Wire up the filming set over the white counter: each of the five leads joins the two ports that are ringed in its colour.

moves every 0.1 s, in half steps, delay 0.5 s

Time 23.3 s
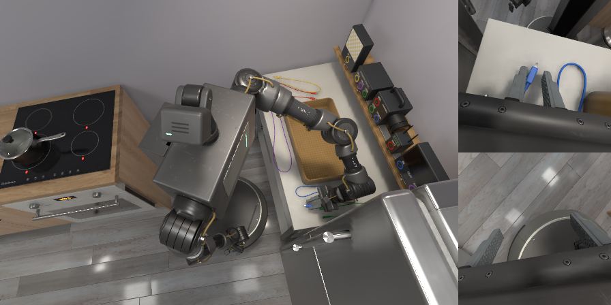C564 R464869267461588472414476545110e441760262 L569789314436576489484500599025e583699362

hold
hold
hold
L525484513491500499506
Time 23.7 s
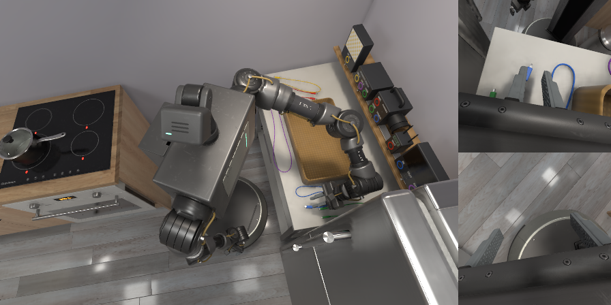C564 R464869267461588472414476545110e441760262 L571781314436576489484500599025e586693366

L549468523484498500500
L562460521483494497500
L552470506490492497500
L519492481507492497500
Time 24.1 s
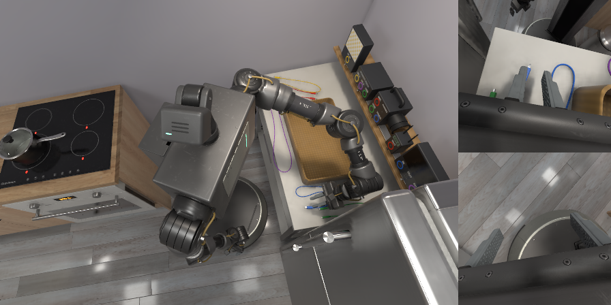C564 R464869267461588472414476545110e441760262 L571781314436576489484500599025e586693366

L484514465520492498500
L473518467519496500500
hold
hold
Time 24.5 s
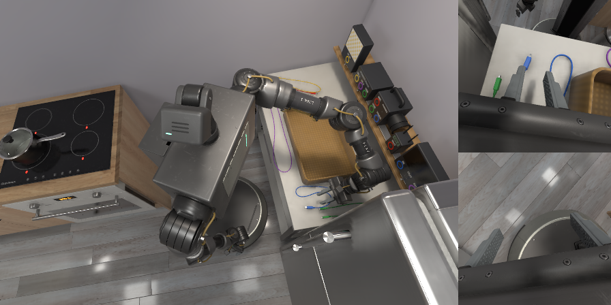C564 R464869267461588472414476545110e441760262 L581775318437575481481509598031e589688373

hold
hold
L483524494
L467546492500502500500
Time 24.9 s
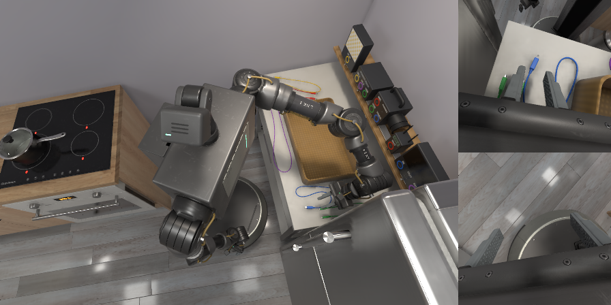C564 R464869267461588473414476545110e441760262 L579777312438577486478500597031e587689365

L462558493500504500500
L471552494
L480546495498502499500
L486538496
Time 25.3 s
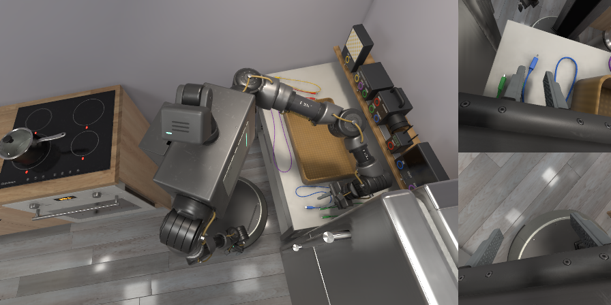C564 R464869267461588472414476545110e441760262 L579777313438577486477500597031e587689364

L492530498
L496528500
L497518501
hold
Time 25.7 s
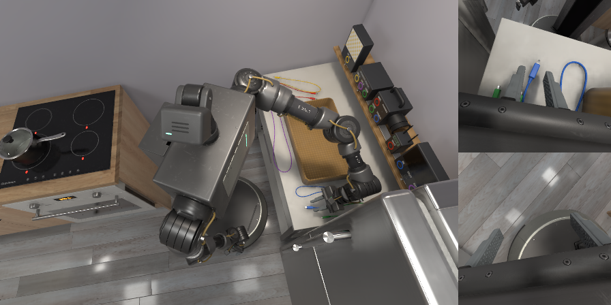C564 R464869267461588472414476545110e441760262 L572789311438577487479500598031e583698362

L500502500500500500469
hold
hold
L498502499
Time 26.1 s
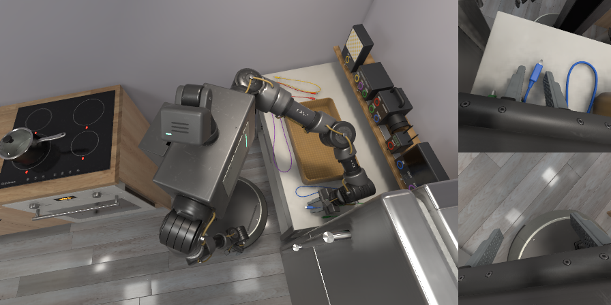C564 R464869267461588472414476545110e441760262 L571794311438577487480500598031e582701360

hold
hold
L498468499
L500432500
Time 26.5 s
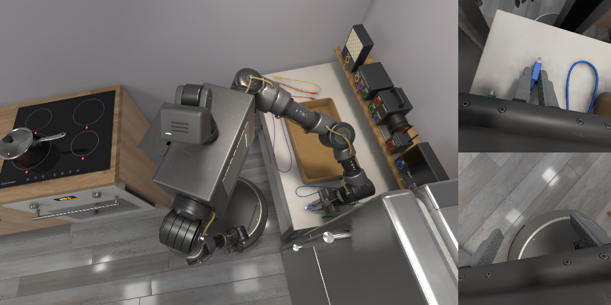C564 R464869267461588472414476545110e442760262 L571794311438577487480500598010e581701359

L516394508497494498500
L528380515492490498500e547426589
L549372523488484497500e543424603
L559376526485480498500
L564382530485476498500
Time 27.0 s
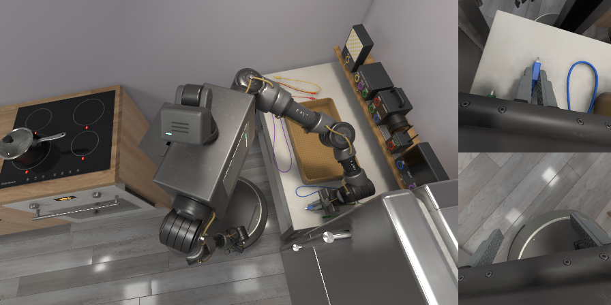C564 R464869267461588473414476545110e441760262 L570791311438577487480500598010e584698363

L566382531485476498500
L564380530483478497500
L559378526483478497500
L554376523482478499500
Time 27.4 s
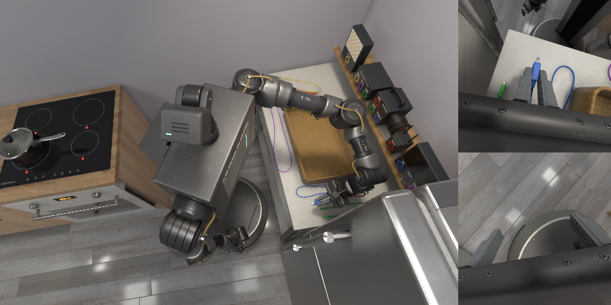C564 R464869267461588472414476545110e441760262 L577768314441578478472506596010e592684382

L549370520484478500500
L542366516483478501500
L532364513482480503500
L523364509481480505500
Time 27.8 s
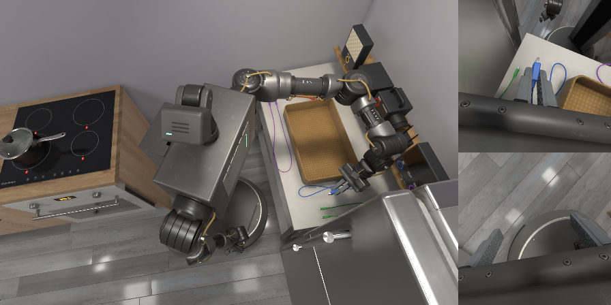C564 R464869267461588472414476545110e441760262 L590744320448576461458517589010e593674401

L516360505481482505500e488462551
L506360501480482506500e483464543
L501356498480482506500
L496358495480484506500
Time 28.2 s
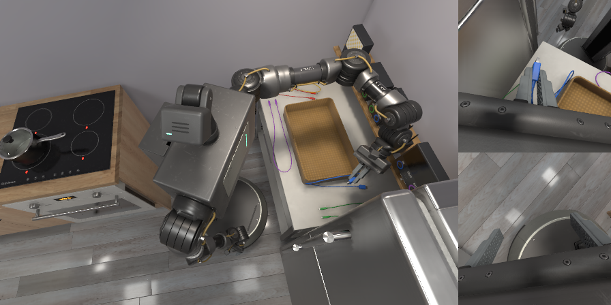C564 R464869267461588472414476545110e441760262 L599719323456571445445527579010e591665414

L491356495479484508500
L490360494480484509500
L491358492480484509500
L491358492479484508500
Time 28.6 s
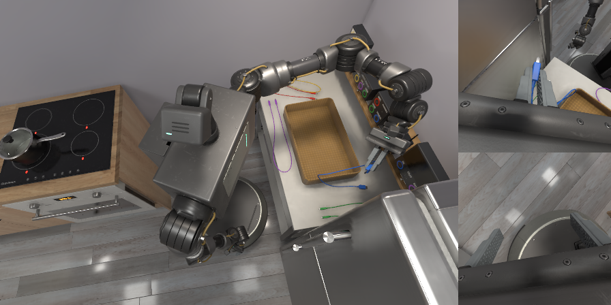C564 R464869267461588472414476545110e441760262 L602695324461563433436534569010e589660421

L490356494479484508500
L490358494479484508500e492468505
L491356495480484509500
L491358495480484509500
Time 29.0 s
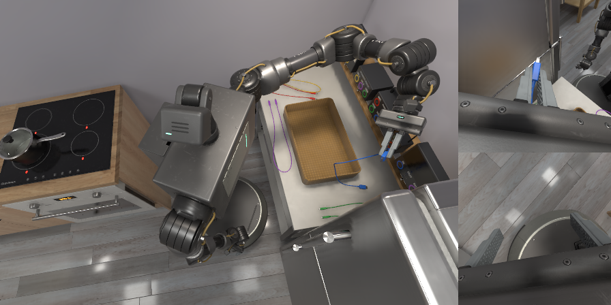C564 R464869267461588472414476545110e441760262 L600667324467551421427539556010e587655426

L491360495480484509500
L491380495481486507500
L493406496485490505500
L497446498492494502500
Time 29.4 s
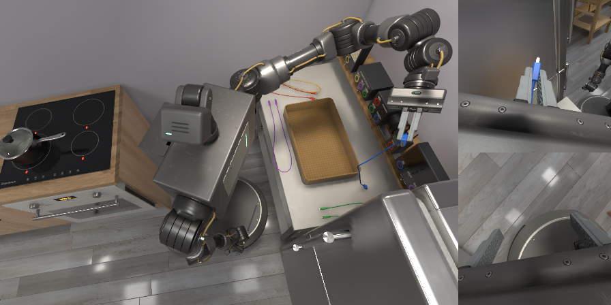C564 R464869267461588472414476545110e441760262 L599639322473538411419541542010e585649427

hold
hold
hold
hold
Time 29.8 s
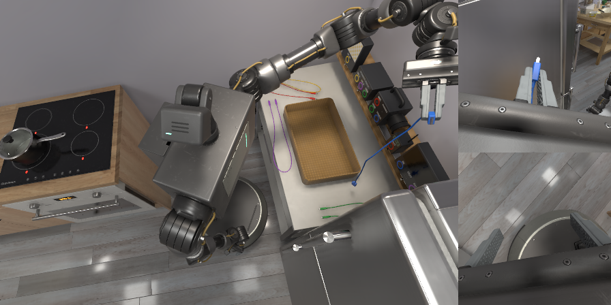C564 R464869267461588472414476545110e442760262 L597610321482524405413541527010e584640424

hold
hold
hold
hold
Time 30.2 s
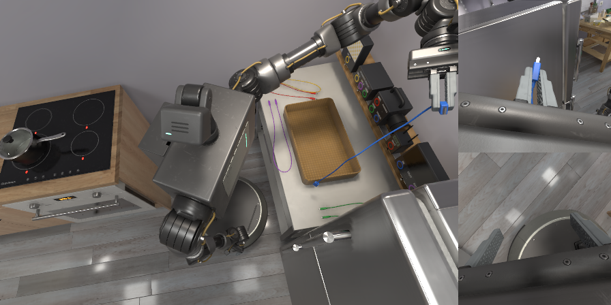C564 R464869267461588472414476545110e442760262 L597606321483521404412541524010e584639424

hold
hold
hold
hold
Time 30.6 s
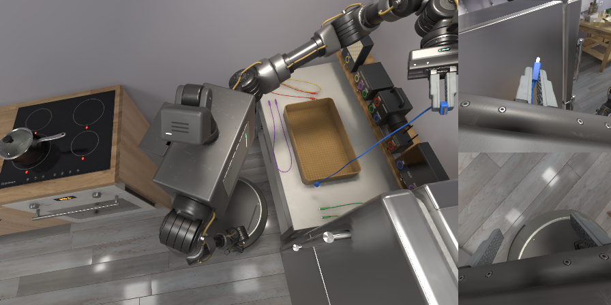C564 R464869267461588472414476545110e442760262 L597606321483521404412541524010e584639424

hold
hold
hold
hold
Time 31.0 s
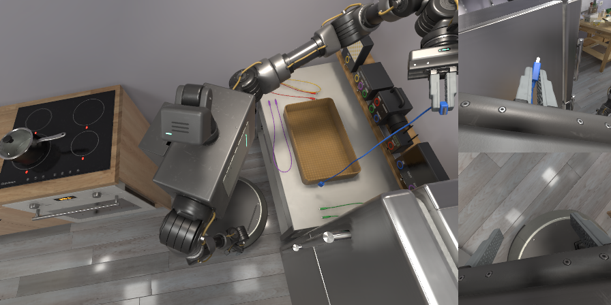C564 R464869267461588472414476545110e442760262 L597606321483521404412541524010e584639424

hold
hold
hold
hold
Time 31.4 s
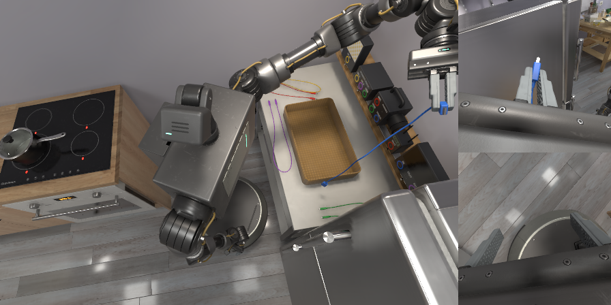C564 R464869267461588472414476545110e442760262 L597606321483521404412541524010e584639424

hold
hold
L498498503499500502500
L495498520497500505500
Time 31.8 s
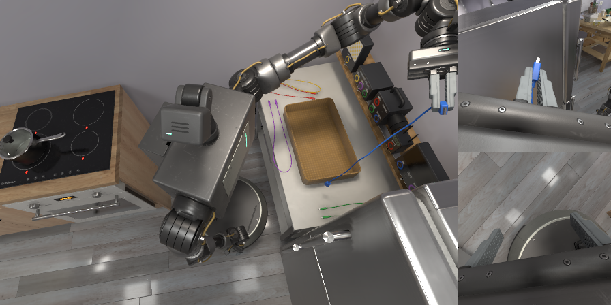C564 R464869267461588472414476545110e442760262 L597606321483521404412541524010e584639424

L491498541495498509500
L489498557492498509500
L489498564491498511500
L488498563491500511500
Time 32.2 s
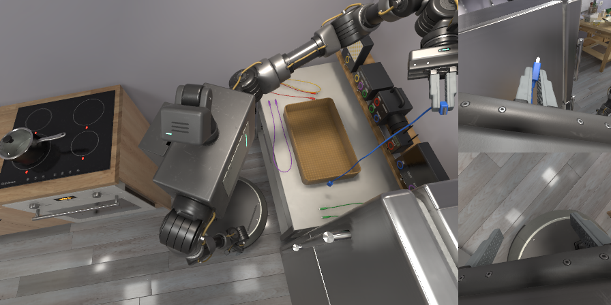C564 R464869267461588472414476545110e442760262 L597606321483521404412541524010e584639424

L487498560493500512500
L487496560493500512500
L487496560493498512500e476528551
L486498562491498511500
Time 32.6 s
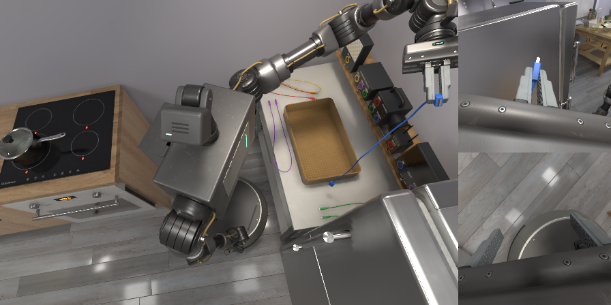C564 R464869267461588472414476545110e442760262 L595606329484517403410537522010e582645432

L486498562492498509500
L489498561491500511500
L490498559493500512500
L490502559493500512500
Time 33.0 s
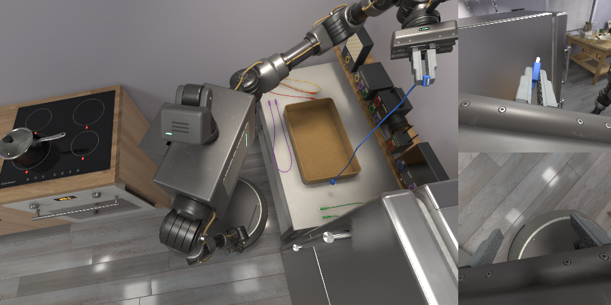C564 R464869267461588472414476545110e442760262 L593605340483511402407531519010e580649439

L490508559493498512500
L490518562492498514500
L494532564492498516500e443544559
L501558568493498519500e410538583
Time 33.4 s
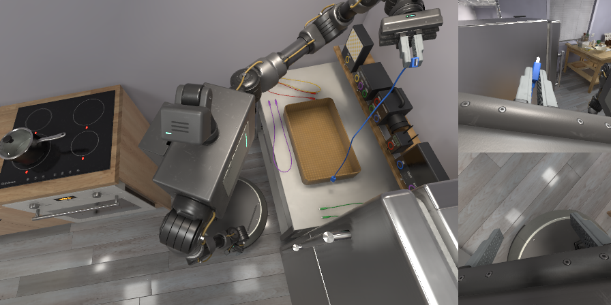C564 R464869267461588472414476545110e442760262 L590605352484504401405526516010e575655448

L504582570494498522500e373516601
L504600570494498525500e355484597
L503604568494498525500e363452576
L504608566494498525500e387438548
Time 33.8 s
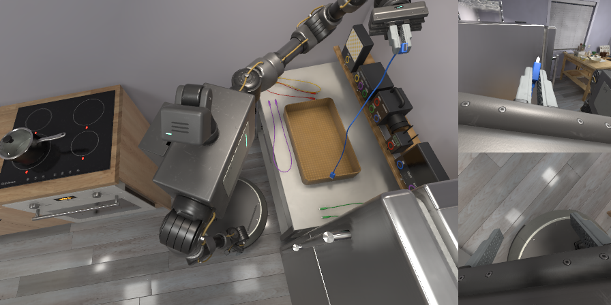C564 R464869267461588472414476545110e442760262 L588607365486496401402517514010e565665460

L507608565494498525500e421452527
L511612567495498527500
L511610570493496526500
L514614569493494531500
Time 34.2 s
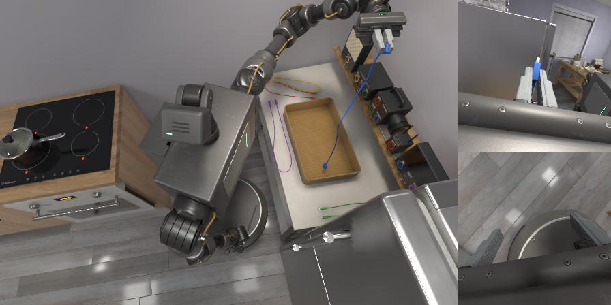C564 R464869267461588472414476545110e441760262 L589621377488491401401504511010e546666474

L514614565492492537500
L516610554490490548500
L520602545489486557500
L524596538488482563500
